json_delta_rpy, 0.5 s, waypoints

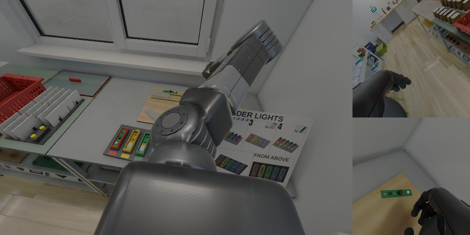R -165 -761 66, 0 1 -100, -97 -24 -1, 11, tips 18 29 106, 18 65 108, 6 43 74, -10 40 66, -22 39 59. L 516 139 525, 0 0 -100, -100 0 0, 96, tips 15 12 123, 21 -106 124, 4 -106 125, -13 -107 122, -28 -104 102. Base. Head -81 47. Camera 21 -81 601, 7 -67 -74, -99 -15 4

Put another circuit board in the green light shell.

{"right": {"position": {"x": -76.7, "y": -55.4, "z": -31.1}, "rotation": {"roll": -0.3, "pitch": 0.0, "yaw": 12.5}, "thumb": {"thumb_x": -0.1, "thumb_y": -0.2, "thumb_z": 0.0}, "index": {"index_x": 0.1, "index_y": 0.0, "index_z": -0.1}, "middle": {"middle_x": 0.0, "middle_y": 0.1, "middle_z": -0.4}, "ring": {"ring_x": 0.0, "ring_y": 0.0, "ring_z": 0.1}, "little": {"little_x": 0.1, "little_y": -0.1, "little_z": 0.0}}, "left": {"position": {"x": 0.1, "y": 0.0, "z": 0.1}, "rotation": {"roll": 0.0, "pitch": 0.1, "yaw": 0.0}}, "base": {"forward": 0.1, "left": 0.1, "turn_left": 0.0}}
